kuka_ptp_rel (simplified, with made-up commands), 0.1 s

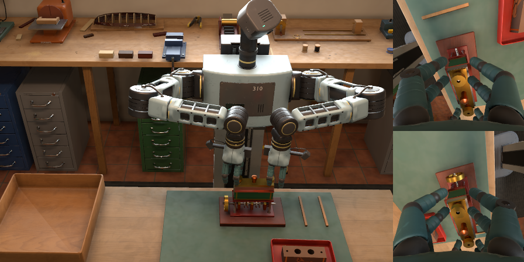R joints 108 30 -96 108 -74 88 91, 407 -56 1037, 0 0 -100, -97 24 0, 33, tips 18 -25 131, 19 24 131, -19 24 131, -19 -24 131. L joints 109 35 -97 109 -75 88 60, 416 84 1037, 1 0 -100, 97 -23 1, 34, tips 19 25 131, 19 -25 131, -19 -24 131, -19 24 131. Torso joints 697. Base. Camera 1526 -147 2026, -81 -2 -59, -2 100 0

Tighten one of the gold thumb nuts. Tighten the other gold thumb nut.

R: PTP_REL {A1 -0.83, A2 -0.31, A3 0.80, A4 -0.89, A5 -0.71, A6 0.56, A7 -13.12}
R: GRIP(30.8)
R: SET_thumb({thumb_x 0.0, thumb_y 1.1, thumb_z 0.1})
L: PTP_REL {A1 1.39, A2 -0.08, A3 -1.09, A4 0.81, A5 0.85, A6 -0.84, A7 13.27}
L: GRIP(32.9)
L: SET_thumb({thumb_x 0.0, thumb_y -1.0, thumb_z 0.0})
